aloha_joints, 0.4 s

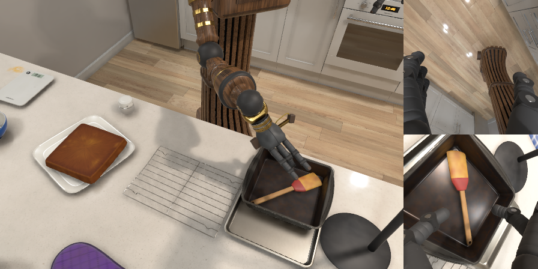R joints 34 3 71 27 -76 -6, 738 -167 1038, 45 40 -80, 87 -1 49, 60, tips 0 -40 137, 23 100 131, 0 38 139, -23 103 129. L joints -10 141 120 -47 57 -68, 435 370 1322, 0 0 -100, 0 -100 0, 126, tips 0 76 145, 23 -74 147, 0 -74 147, -23 -74 147. Torso joints 940. Camera 1218 -609 1818, -64 22 -74, 33 94 0
[-0.177, 2.463, 2.103, -0.825, 1.001, -1.182, 1.00, 0.000, 0.076, 0.145, 0.023, -0.074, 0.147, 0.000, -0.074, 0.147, -0.023, -0.074, 0.147, 0.585, 0.044, 1.232, 0.466, -1.331, -0.109, 0.48, 0.000, -0.040, 0.137, 0.023, 0.100, 0.131, 0.000, 0.038, 0.139, -0.023, 0.103, 0.129, 0.940]

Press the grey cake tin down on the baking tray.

[-0.178, 2.462, 2.103, -0.826, 1.000, -1.182, 1.00, 0.000, 0.076, 0.145, 0.023, -0.074, 0.147, 0.000, -0.074, 0.147, -0.023, -0.074, 0.147, 0.569, 0.088, 1.390, 0.502, -1.465, -0.052, 0.48, 0.000, -0.041, 0.137, 0.023, 0.104, 0.128, 0.000, 0.038, 0.139, -0.023, 0.103, 0.128, 0.940]
